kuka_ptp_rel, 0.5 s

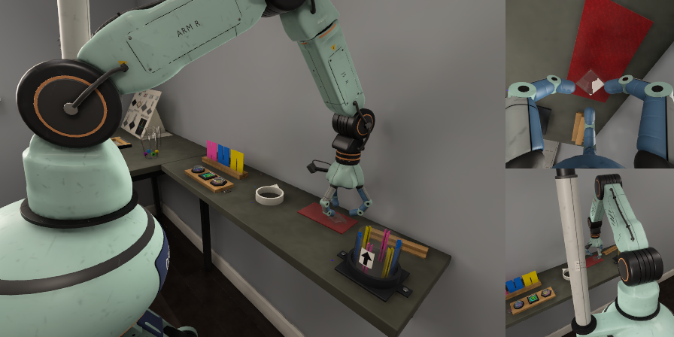R joints -7 46 91 -2 35 -6, 526 64 35, 0 -1 -100, 97 24 0, 48, tips 0 -31 133, 28 16 133, -28 16 133. Torso joints 272. Base. Camera 98 -463 410, 29 88 -36, 95 -31 1

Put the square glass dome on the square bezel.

PTP_REL {A1 -0.13, A2 1.20, A3 -0.55, A4 -0.10, A5 -0.62, A6 0.23}
GRIP(47.3)
